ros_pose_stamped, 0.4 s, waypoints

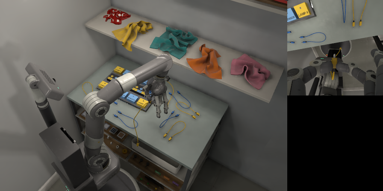R 438 -51 298, -23 6 -97, -5 -100 -5, 6, tips 0 -17 157, 30 96 176, 0 12 159, -30 97 176. Base. Camera -233 -691 1381, 46 48 -74, 73 -69 0
pose: {position: {x: 0.4382, y: -0.0506, z: 0.2976}, orientation: {x: -0.993, y: 0.022, z: 0.115, w: 0.029}}
gripper: {position: 0.0056}
thumb: {thumb_x: 0.0000, thumb_y: -0.0170, thumb_z: 0.1573}
index: {index_x: 0.0303, index_y: 0.0958, index_z: 0.1762}
middle: {middle_x: 0.0000, middle_y: 0.0119, middle_z: 0.1593}
ring: {ring_x: -0.0303, ring_y: 0.0968, ring_z: 0.1759}
base: {forward: 0.0000, left: 0.0000, turn_left: 0.000}

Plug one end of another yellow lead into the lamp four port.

pose: {position: {x: 0.4477, y: -0.0230, z: 0.2203}, orientation: {x: -0.938, y: 0.284, z: 0.184, w: 0.079}}
gripper: {position: 0.0000}
thumb: {thumb_x: 0.0000, thumb_y: -0.0092, thumb_z: 0.1530}
index: {index_x: 0.0303, index_y: 0.0957, index_z: 0.1763}
middle: {middle_x: 0.0000, middle_y: 0.0001, middle_z: 0.1530}
ring: {ring_x: -0.0303, ring_y: 0.0969, ring_z: 0.1759}
